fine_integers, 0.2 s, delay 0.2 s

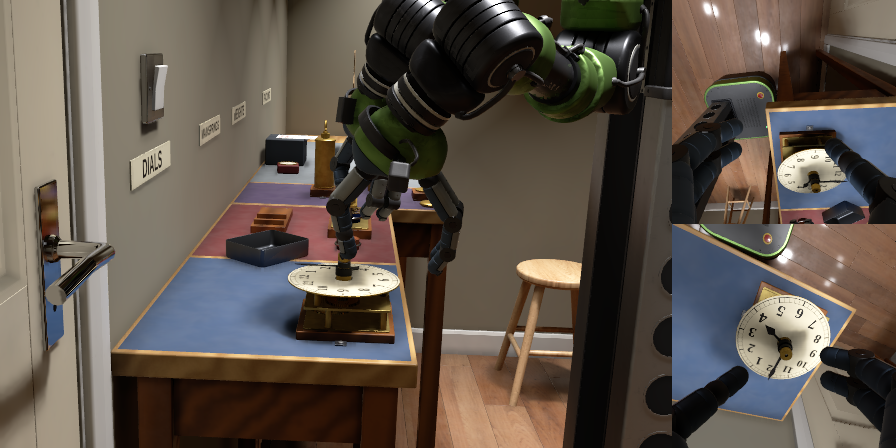R 353 226 147, 11 14 -98, -44 90 8, 60, tips 0 -39 138, 12 38 139, -12 38 139. L 328 405 142, -1 -24 -97, 98 -19 3, 74, tips 0 46 146, 12 -45 147, -12 -46 146. Base. Camera 417 1187 349, -4 -97 -23, -100 3 3
35268,22623,14672,-6653,29239,1676,6044,0,-3912,13753,1152,3849,13886,-1151,3834,13871,32767,40482,14220,22831,18676,-2481,7429,0,4621,14598,1152,-4471,14673,-1151,-4565,14644,0,0,0

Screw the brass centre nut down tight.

29187,16490,19232,-11577,26737,2271,6043,0,-3909,13763,1151,3848,13906,-1151,3842,13921,32727,40445,14249,22835,18679,-2475,7377,0,4600,14600,1152,-4436,14672,-1152,-4548,14611,18,-8,-2
